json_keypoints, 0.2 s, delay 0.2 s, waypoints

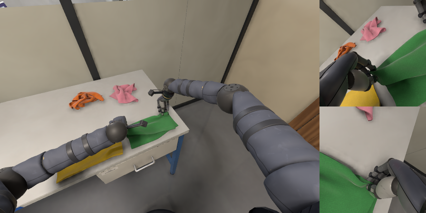R 663 -125 827, -38 -1 -92, 90 21 -37, 2, tips 17 40 124, 24 58 126, 4 57 126, -12 51 122, -27 53 110. L 541 96 866, 14 2 -99, -98 -16 -14, 0, tips 16 -47 122, 24 -60 126, 4 -50 122, -13 -51 122, -28 -53 109. Base. Head -10 45. Camera 130 -14 1428, 70 -12 -71, -17 -98 0
{"right": {"points": [709.0, -124.8, 937.9, 653.2, -127.9, 831.1, 673.5, -123.1, 822.7], "thumb": [17.3, 40.2, 124.1], "index": [24.3, 58.0, 126.0], "middle": [3.7, 57.4, 125.7], "ring": [-12.4, 50.9, 121.8], "little": [-27.3, 53.0, 109.6]}, "left": {"points": [524.7, 93.7, 985.2, 531.6, 94.5, 865.0, 551.2, 97.6, 867.8], "thumb": [16.0, -46.9, 121.9], "index": [23.6, -59.5, 126.4], "middle": [3.8, -49.8, 121.8], "ring": [-12.7, -50.8, 121.8], "little": [-27.6, -52.6, 109.4]}, "base": [0.0, 0.0, 0.000], "head": [-0.175, 0.786]}

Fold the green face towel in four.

{"right": {"points": [707.5, -125.1, 938.4, 653.9, -127.7, 830.6, 672.0, -123.4, 823.3], "thumb": [18.6, 70.1, 109.0], "index": [19.6, 39.9, 118.2], "middle": [4.6, 48.6, 121.4], "ring": [-12.4, 50.8, 121.8], "little": [-27.2, 53.0, 109.6]}, "left": {"points": [526.7, 91.5, 981.9, 530.4, 92.0, 861.5, 550.0, 95.3, 863.8], "thumb": [18.9, -69.6, 109.3], "index": [19.9, -38.6, 117.8], "middle": [4.0, -47.9, 120.9], "ring": [-12.7, -52.1, 121.8], "little": [-27.6, -53.0, 109.4]}, "base": [0.0, 0.0, -0.001], "head": [-0.183, 0.783]}
